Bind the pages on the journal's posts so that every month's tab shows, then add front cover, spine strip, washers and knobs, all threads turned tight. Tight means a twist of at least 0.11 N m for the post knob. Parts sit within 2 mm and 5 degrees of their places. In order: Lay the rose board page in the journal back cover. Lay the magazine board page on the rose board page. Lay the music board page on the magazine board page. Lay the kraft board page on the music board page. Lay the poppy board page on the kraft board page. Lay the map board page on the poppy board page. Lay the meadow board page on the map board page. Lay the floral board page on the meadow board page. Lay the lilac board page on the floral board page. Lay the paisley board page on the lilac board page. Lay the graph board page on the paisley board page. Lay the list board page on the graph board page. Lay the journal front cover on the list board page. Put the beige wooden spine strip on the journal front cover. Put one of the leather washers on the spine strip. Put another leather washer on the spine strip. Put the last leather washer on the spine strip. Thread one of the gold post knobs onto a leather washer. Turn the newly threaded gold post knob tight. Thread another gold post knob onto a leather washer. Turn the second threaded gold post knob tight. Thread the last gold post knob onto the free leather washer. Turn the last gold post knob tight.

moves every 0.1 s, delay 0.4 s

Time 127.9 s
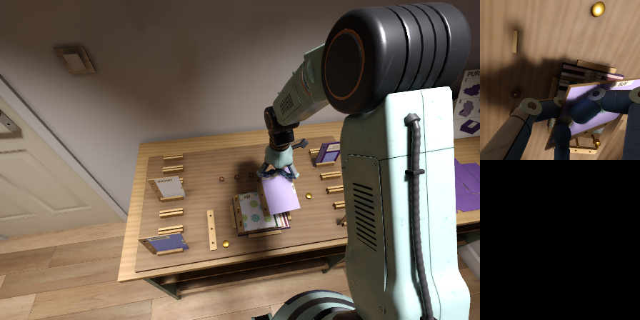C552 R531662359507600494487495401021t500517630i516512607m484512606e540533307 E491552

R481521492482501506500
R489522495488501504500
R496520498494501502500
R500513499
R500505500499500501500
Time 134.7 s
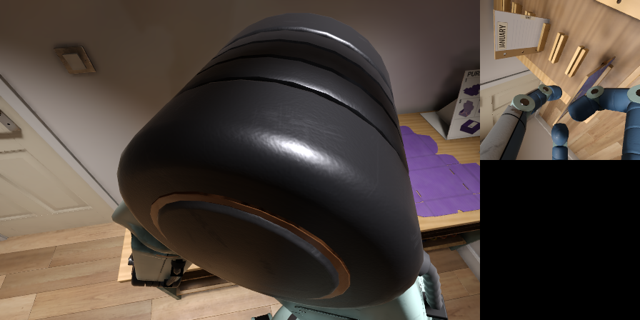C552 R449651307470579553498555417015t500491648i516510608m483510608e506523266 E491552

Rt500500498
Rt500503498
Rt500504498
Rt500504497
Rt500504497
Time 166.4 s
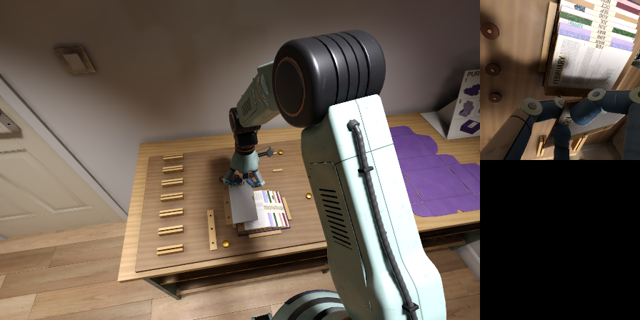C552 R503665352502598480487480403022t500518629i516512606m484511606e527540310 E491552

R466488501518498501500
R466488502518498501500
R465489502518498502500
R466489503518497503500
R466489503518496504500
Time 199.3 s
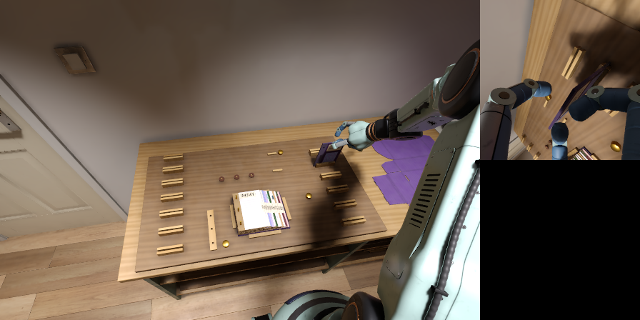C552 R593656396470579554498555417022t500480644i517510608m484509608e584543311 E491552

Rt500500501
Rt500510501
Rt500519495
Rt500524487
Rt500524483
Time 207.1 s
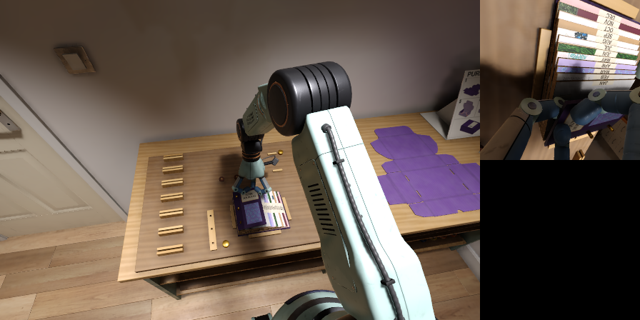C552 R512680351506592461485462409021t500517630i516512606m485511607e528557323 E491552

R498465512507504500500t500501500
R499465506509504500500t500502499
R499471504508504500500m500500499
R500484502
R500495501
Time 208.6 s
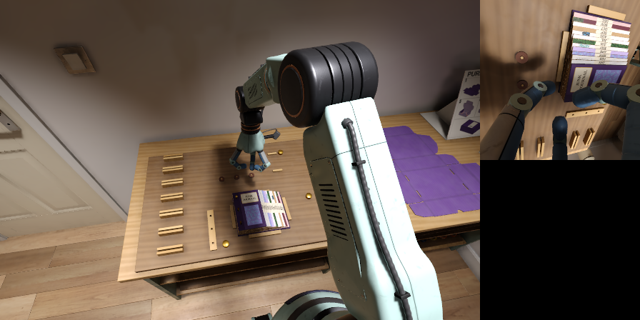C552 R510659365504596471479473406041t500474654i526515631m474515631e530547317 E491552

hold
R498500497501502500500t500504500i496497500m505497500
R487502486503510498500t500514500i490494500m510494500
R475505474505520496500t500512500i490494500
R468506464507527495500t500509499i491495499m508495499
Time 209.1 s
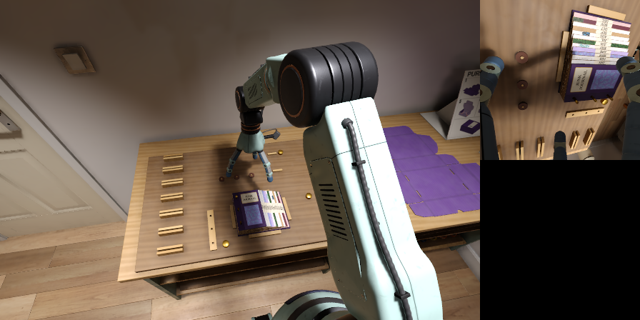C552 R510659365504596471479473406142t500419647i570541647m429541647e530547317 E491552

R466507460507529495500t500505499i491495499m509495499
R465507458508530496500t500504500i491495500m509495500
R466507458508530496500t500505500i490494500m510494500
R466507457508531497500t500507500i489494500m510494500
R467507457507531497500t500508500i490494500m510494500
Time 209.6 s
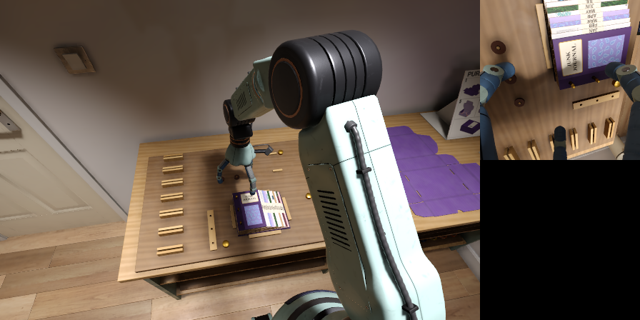C552 R499662353501598479449483416117t500433647i557533647m442534647e526541311 E491552

R471507460507531498500t500508500i490494498m510494499
R476508466507529499500t500508500i490494493m510494495
R484512476505523500500t500508500i490494490m510494491
R493516488503514500500t500508500i490494489m511494488
R498522496501507500500t500512494i496498494m504498494
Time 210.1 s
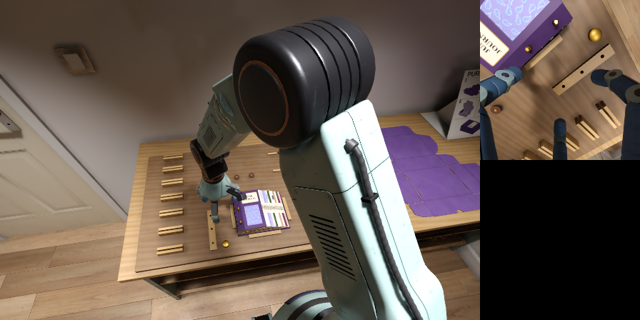C552 R481666331500600493411497455088t500443647i542524647m457525647e516534298 E491552

R499527499t500512491i497498496m504498495
R500527500t500512488
R500524500t500510494i496498497m504497497
R500514500t500510499i487493493m513493493
R501505500t500498502i500501500m500500499
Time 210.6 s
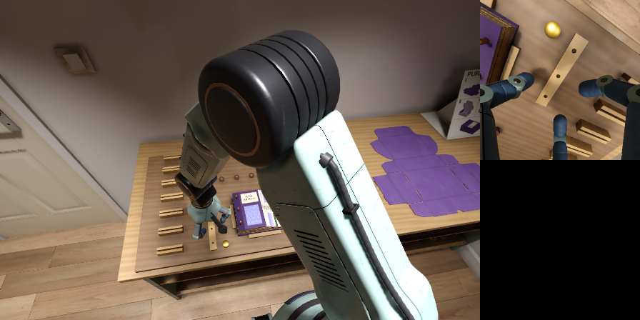C552 R475675322500600500401500484056t500459643i528516634m471517635e508535294 E491552

Rt500498497i504502502m497502502
hold
R499500500
R498501499
R498503498500500501500m499500500
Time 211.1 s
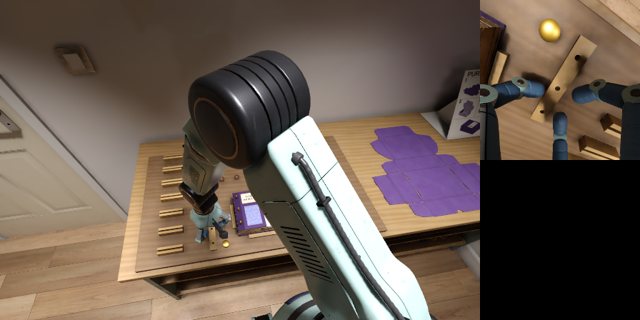C552 R476683322500600500401500484039t500470637i522513630m478513630e504542298 E491552

R499505498
R500505499
R500505500
R500505500
R500505500
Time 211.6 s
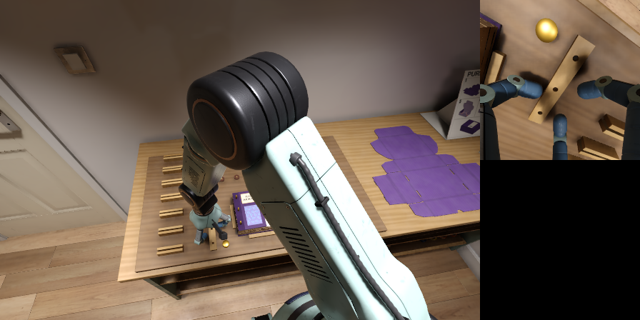C552 R475684321499600500401499484045t500469633i527515632m474515633e504542298 E491552

R499505500
R499505500
R500505500
R500504500
R500503500
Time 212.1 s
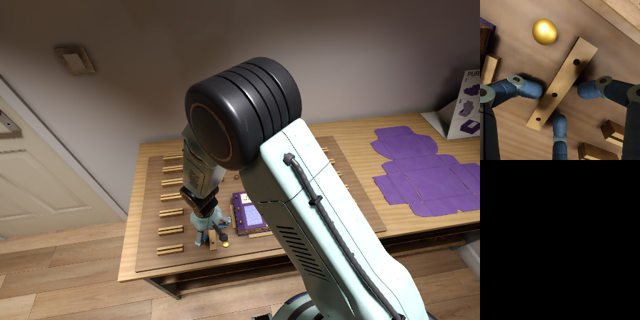C552 R475687321499600500401499484046t500469633i527515632m473515633e503544299 E491552

R500502500
R500502500
R500502500
R500500500
hold
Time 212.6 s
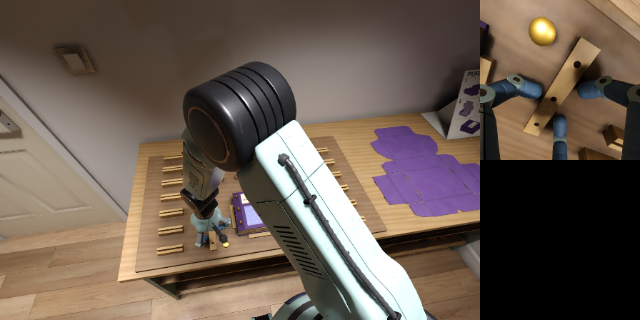C552 R475689321499600500401499484046t500469633i527515632m473515633e501546300 E491552

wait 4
Rt500501500i498499500m502499500
Rt500504500i496498500m504498500
Rm504498500
R500501500t500506500i496498500m504498500
Rt500505500i496498500m504498500
Rt500504500i496498500m504498500
Rt500503500i496498500m504497500
Rt500498500i496497500m504497500
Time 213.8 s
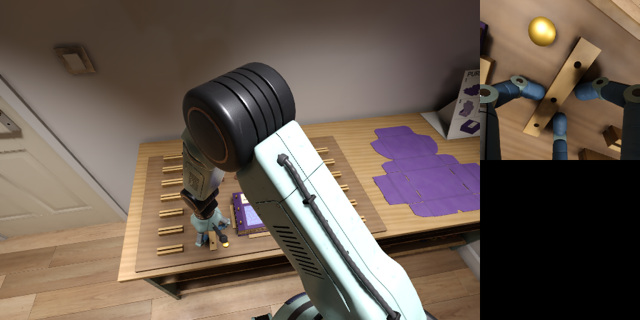C552 R475689321499600500401499484038t500473633i523513632m477513633e501546300 E491552

Ri501500500m502499500
Rt500501499i499498499m502499499
Rt500505498i497498497m503498497
Rm503498498
R500501500i496497499
Ri498497499m502497499
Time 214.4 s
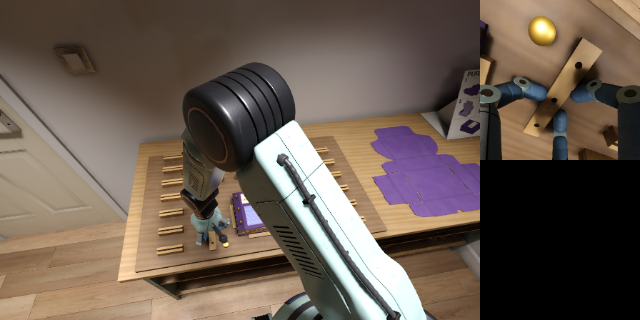C552 R475689321499600500401499484029t500474633i518511633m481511633e501546300 E491552

hold
hold
R500494500
R501487500
R506477504
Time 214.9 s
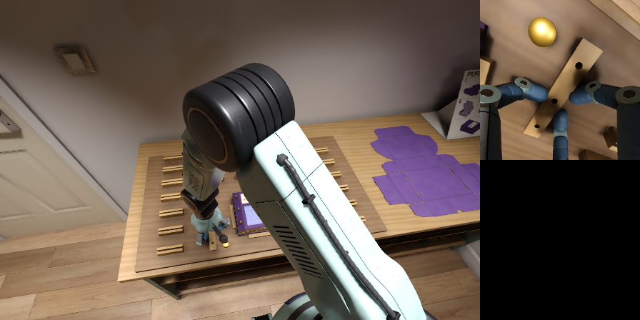C552 R475690321499600500401499484026t500476632i516511631m483511631e501547300 E491552

R513469508
R524466514
R534467520500500499500i499496499m501497499
R540475521
R540485520500501499500
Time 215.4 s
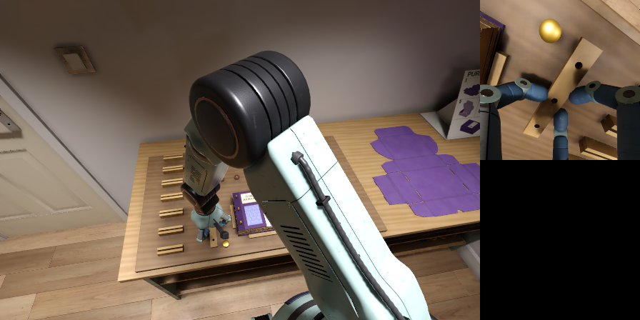C552 R477682322499600500401499483026t500476632i516511631m483511632e504542298 E491552

R529497514
R516506508
R506507503i500496499m500497500
R501503501
hold
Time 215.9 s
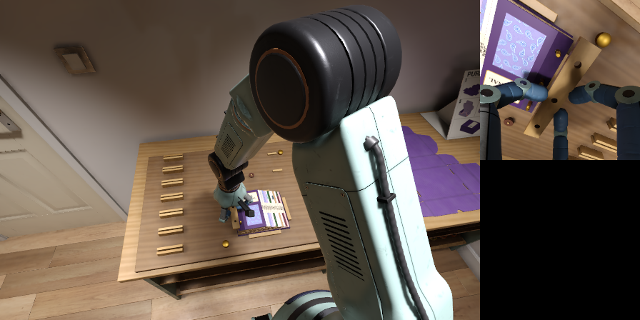C552 R495669332499600500401499484026t500476632i516510632m484511632e520531297 E491552

hold
R500501500
R500504501500501501500
R500505501
R500505501500501502500
R500505501
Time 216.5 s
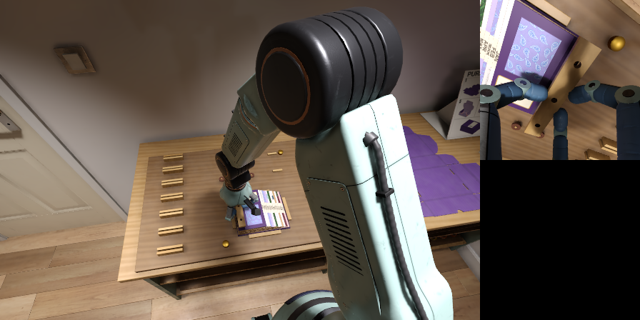C552 R498671334500600500401500484026t500476632i517510632m483510632e522532299 E491552

R500506501
R500505500
R500503500
hold
R499501501
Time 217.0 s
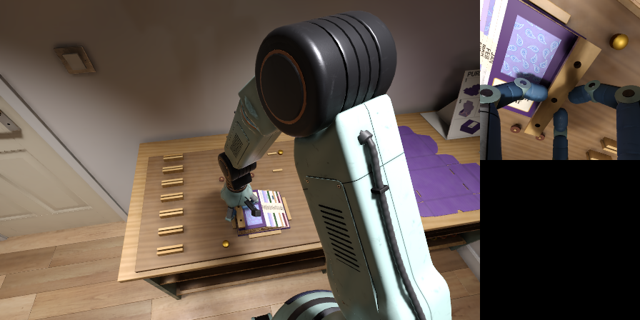C552 R498673334497600500401498486026t500476632i517510632m483510632e522534301 E491552

R499501500
hold
R500500499
R501500499
hold
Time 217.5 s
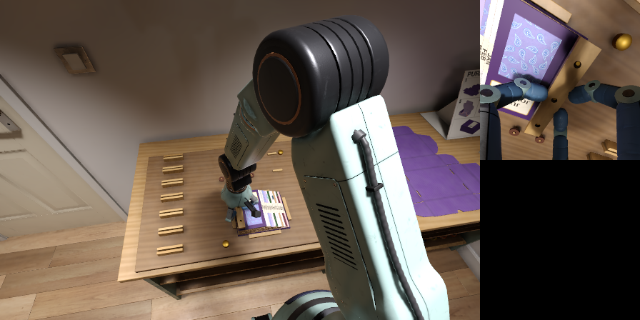C552 R497675334497600500401498486026t500476632i517510632m483510632e521535302 E491552

R501501500
R500503501
R499504501
R499504500
R500504500
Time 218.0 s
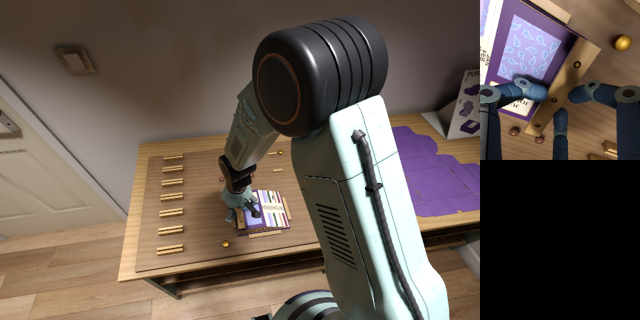C552 R498675334497600500401498486026t500476632i517510632m483510632e521535302 E491552

R500504500
R500504500
R500504500
R500500500i497499498m502498498
hold
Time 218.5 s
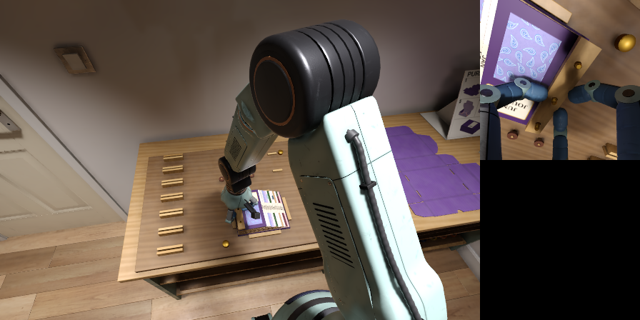C552 R497677334497600500401498486026t500476632i517509632m483510632e520536303 E491552

hold
Ri499498500
hold
hold
Ri500498500
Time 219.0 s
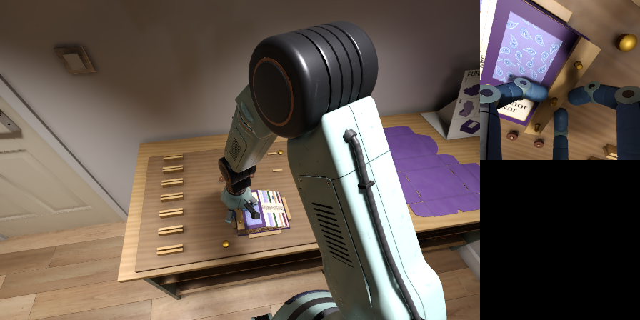C552 R497678334497600501401498486025t500476632i515510631m484510631e520536303 E491552

Rt500502500i500499500m500499500
Rt500499500i501500500m499500500
Rt500497500i502501500m498501500
Ri503502500m497502500
hold
Rt500501500i504502501m497501501
Ri504501501m497501501
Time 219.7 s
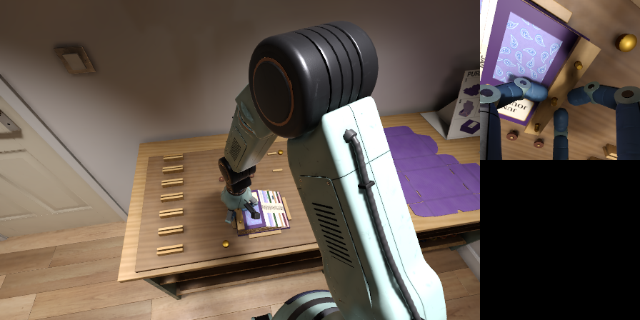C552 R497678334497600500401498486025t500475633i515510631m484510631e520536303 E491552

hold
R499489504499502500500
R497474511499505499500m499500501
R492475526500507499500i501500501
R485486541500509499500m499500500
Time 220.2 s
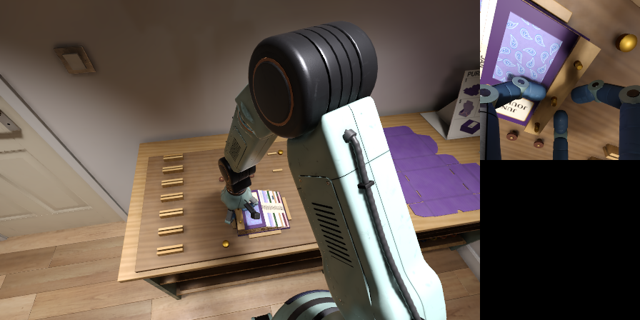C552 R497678334497600500401498486032t500474632i520512631m480512632e520537303 E491552

R481501549500511499500m499500500
R480512552500511499500
R481519549501511500500
R481522546501511500500
R485524536501510500500
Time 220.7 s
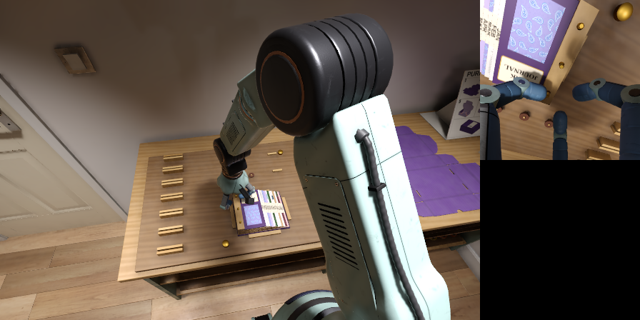C552 R494669345499600500400499496034t500474632i522512632m479513633e521535303 E491552

R491525522501507500500
R496517509501504500500
R499507502
hold
hold
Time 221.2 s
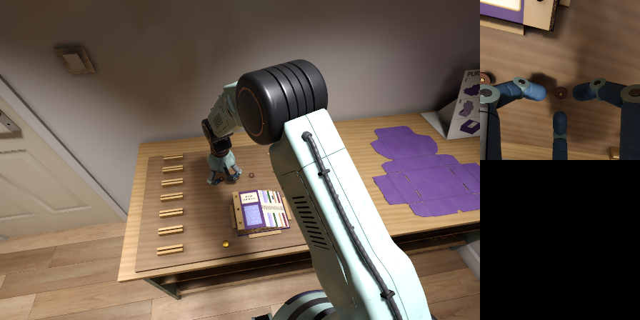C552 R484678369500600499401500516035t500474632i522512633m478513632e515554316 E491552

hold
R499502500500499500500
R498504501500499501500
R498505501500499501500
R499505501
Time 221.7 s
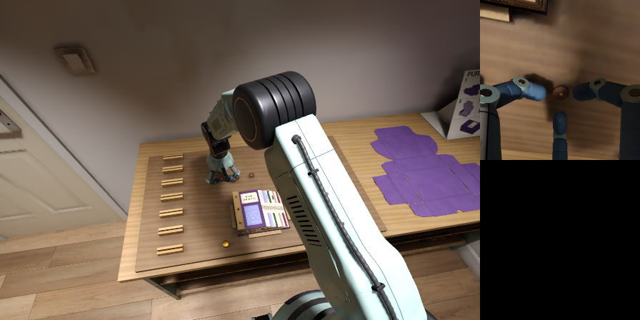C552 R483683371500600500402500519035t500474632i522512633m478513632e514559318 E491552

R500505500
R500505500
R500505500
R500505500
R500505499
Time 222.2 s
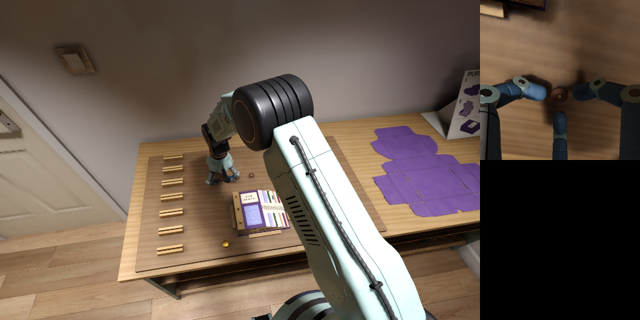C552 R482685372499600500402499518035t500474632i522512633m478513632e514560319 E491552

R500505500
R500504500
R500503500
R500503500
R500503500
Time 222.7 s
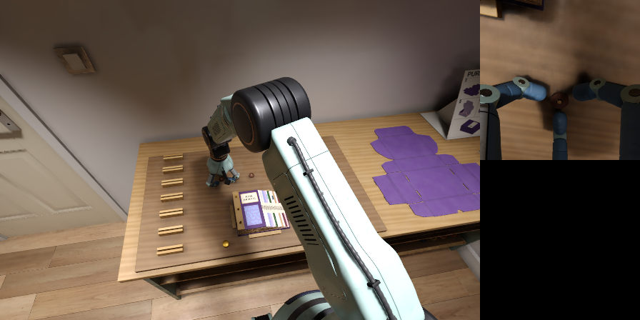C552 R482688372499600500402499518035t500474632i522512633m478513632e513562320 E491552

R500502500
R500500500
Ri500501500
hold
hold
hold
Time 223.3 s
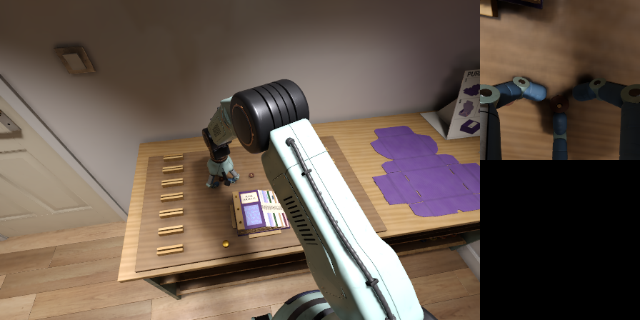C552 R482689372499600500402499518035t500474632i522512633m478513632e513563320 E491552

hold
R500496500
R500493500
R500494500
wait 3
Rt500505500i496497500m504498500
hold
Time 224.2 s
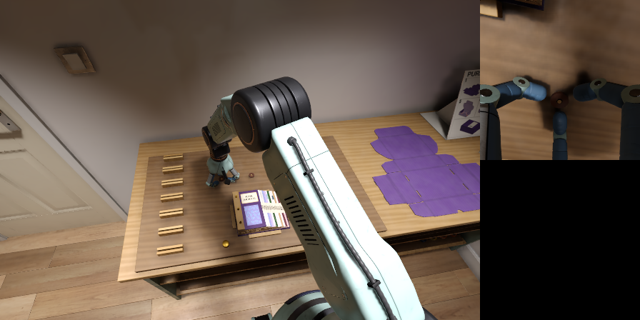C552 R482687372499600500402499518035t500474632i522513632m478513632e513562320 E491552

Rt500504500i496497500m504498500
Rt500503500i496497500m504498500
Rt500503500i496498500m504498500
Rt500503500i496498500m504497500
Rt500504500i496498500m504497500
Rt500504500i496498500m504497500
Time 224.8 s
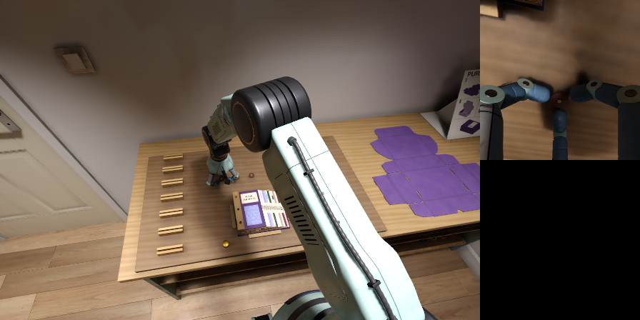C552 R482687372499600500402499518026t500479632i518510633m481511632e513562320 E491552

Rt500499500i499500500m501500500
Rt500501498i497498497m503498497
Rt500502497i495497496m505497496
Rt500503498i496497497
hold
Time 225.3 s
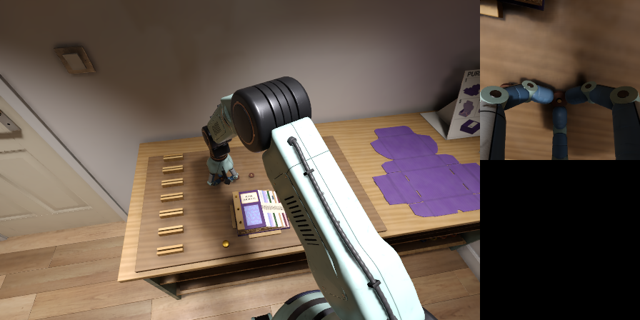C552 R482687372499600500402499518016t500483633i513508633m486508633e513562320 E491552

Rm504498497
Rt500502499
hold
hold
R500495500
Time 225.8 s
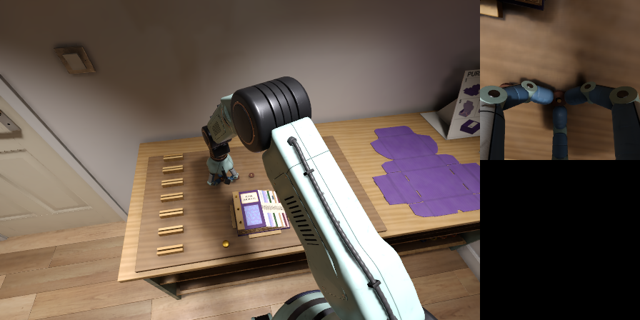C552 R482687372499600500402499518016t500483632i513507632m487508632e513562320 E491552

R501487498
R503478491500497500500m504497497
R506471481501494500500
R510471468500492500500
R513475457500492499500m504497498
R516480452499492499500
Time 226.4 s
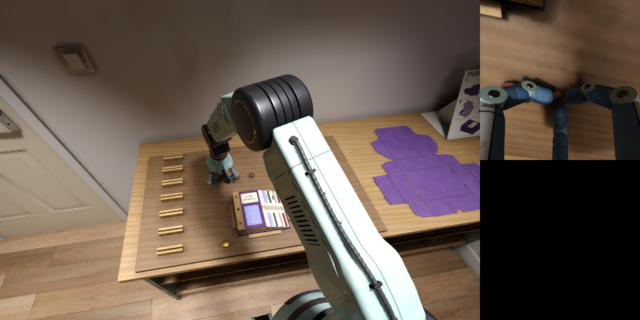C552 R483684371499600500402499518016t500483632i513507632m487508632e514560319 E491552

R518484449499491499500
R520489448499491499500
R521494448499491499500
R521498450498491500500
R519501454498492500500
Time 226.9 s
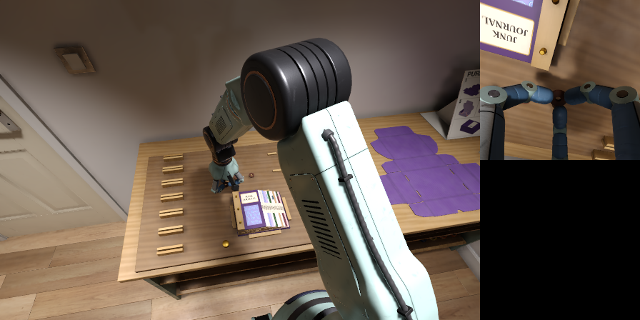C552 R488671353499600501400499505016t500482632i513507632m487507632e518541307 E491552

R514508469499494500500
R507513484500496500500
R502510495500498500500
R500504499
hold
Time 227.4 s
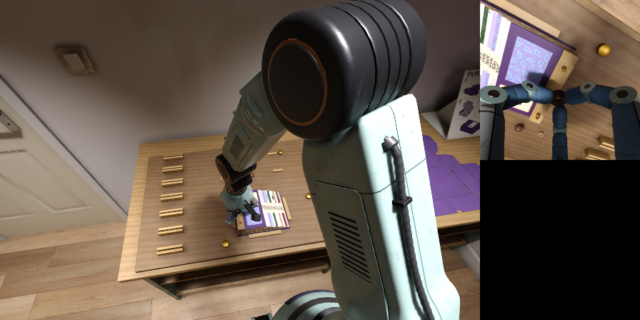C552 R499668327500600500401500488015t500482632i513507632m487507632e523528295 E491552

hold
hold
R500502500
R500504499
R499504499
